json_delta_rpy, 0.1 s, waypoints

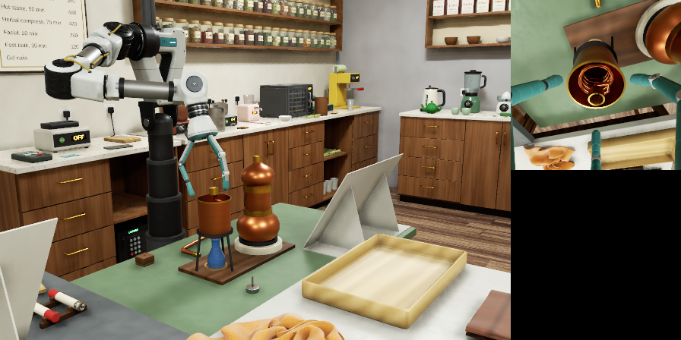R 589 -335 964, 30 -7 -95, 69 71 17, 112, tips 0 -62 199, 56 32 200, -53 31 200. Base. Camera 1516 -1332 1292, -60 77 -20, 79 61 -1

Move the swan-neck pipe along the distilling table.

{"arm": {"position": {"x": -0.7, "y": -0.7, "z": 40.7}, "rotation": {"roll": 0.0, "pitch": 0.5, "yaw": 0.4}, "grip": 0.63, "thumb": {"thumb_x": 0.0, "thumb_y": 0.5, "thumb_z": -0.7}, "index": {"index_x": -1.5, "index_y": -1.4, "index_z": 0.1}, "middle": {"middle_x": -0.4, "middle_y": 0.7, "middle_z": 0.0}}, "base": {"forward": 0.0, "left": 0.4, "turn_left": 0.0}}
